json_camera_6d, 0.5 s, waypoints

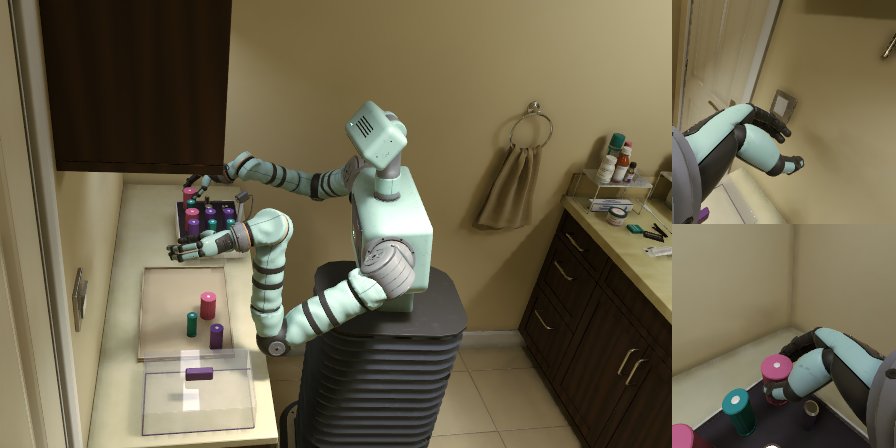R -456 -97 2010, -65 76 -3, -63 -51 59, 34, tips 13 14 104, 18 60 105, 3 61 105. L -330 45 1342, -96 5 29, 24 -40 88, 31, tips 13 -17 104, 18 -61 105, 4 -61 105. Base. Camera 2013, 14 -83 -53
{"right": {"position": [-0.456, -0.097, 2.010], "rotation": [-0.431, -0.398, -0.810, -0.628, -0.512, 0.586], "gripper": 0.034, "thumb": [0.013, 0.014, 0.104], "index": [0.018, 0.060, 0.105], "middle": [0.003, 0.061, 0.105]}, "left": {"position": [-0.330, 0.045, 1.342], "rotation": [-0.163, -0.915, -0.368, 0.243, -0.399, 0.884], "gripper": 0.031, "thumb": [0.013, -0.017, 0.104], "index": [0.018, -0.061, 0.105], "middle": [0.004, -0.061, 0.105]}, "base": [0.000, 0.000, 0.000]}

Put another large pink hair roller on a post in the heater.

{"right": {"position": [-0.456, -0.092, 2.013], "rotation": [-0.431, -0.398, -0.810, -0.628, -0.512, 0.586], "gripper": 0.020, "thumb": [0.013, 0.020, 0.104], "index": [0.018, 0.056, 0.105], "middle": [0.003, 0.059, 0.105]}, "left": {"position": [-0.330, 0.045, 1.342], "rotation": [-0.163, -0.915, -0.369, 0.243, -0.400, 0.884], "gripper": 0.031, "thumb": [0.013, -0.017, 0.104], "index": [0.018, -0.061, 0.105], "middle": [0.004, -0.061, 0.105]}, "base": [0.000, 0.000, 0.000]}
